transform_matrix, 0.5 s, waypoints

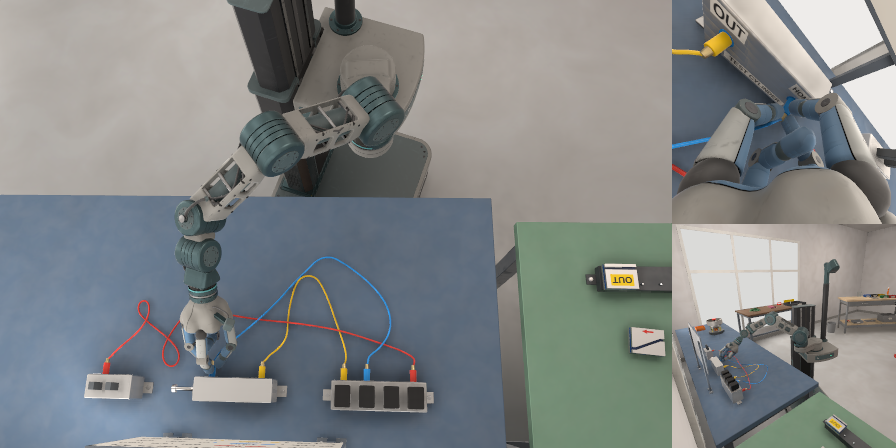R -38 -760 44, 26 -73 -63, -94 -33 -1, 2, tips 0 -13 158, 22 0 158, 0 8 158, 24 0 99. Base. Camera 307 -721 1292, -15 27 -95, 94 35 -5
matrix: 0.204 -0.943 0.262 -0.038 -0.597 -0.332 -0.730 -0.760 0.776 -0.008 -0.631 0.044; gripper: 0.002; thumb: 0.000 -0.013 0.158; index: 0.022 0.000 0.158; middle: 0.000 0.008 0.158; ring: 0.024 0.000 0.099
base: 0.000 0.000 0.000

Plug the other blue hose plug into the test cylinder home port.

matrix: 0.207 -0.942 0.266 -0.036 -0.587 -0.337 -0.736 -0.757 0.783 -0.004 -0.622 0.044; gripper: 0.000; thumb: 0.000 -0.009 0.156; index: 0.023 0.000 0.157; middle: 0.000 -0.005 0.151
base: 0.000 0.000 0.001
